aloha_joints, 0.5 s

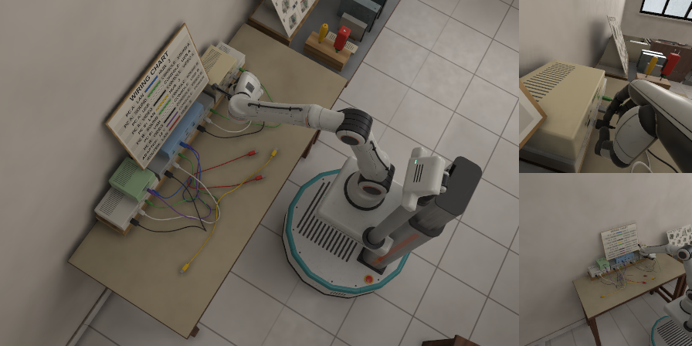R joints -12 21 97 -74 74 120, 715 -43 62, 44 -8 -89, -8 -100 5, 4, tips 24 48 154, 27 83 157, 9 64 90, -14 61 80, -32 59 73. Torso joints 375. Base. Camera 186 834 1973, 13 -31 -94, -85 -52 6
[-0.204, 0.359, 1.688, -1.285, 1.283, 2.093, 0.03, 0.024, 0.048, 0.154, 0.027, 0.083, 0.157, 0.009, 0.064, 0.090, -0.014, 0.061, 0.080, -0.032, 0.059, 0.073, 0.375, 0.000, 0.000, 0.000]

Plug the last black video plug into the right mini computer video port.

[-0.217, 0.417, 1.621, -1.329, 1.353, 2.114, 0.00, 0.029, 0.077, 0.138, 0.032, 0.054, 0.138, 0.009, 0.064, 0.089, -0.014, 0.062, 0.080, -0.031, 0.059, 0.073, 0.375, 0.000, 0.000, 0.000]
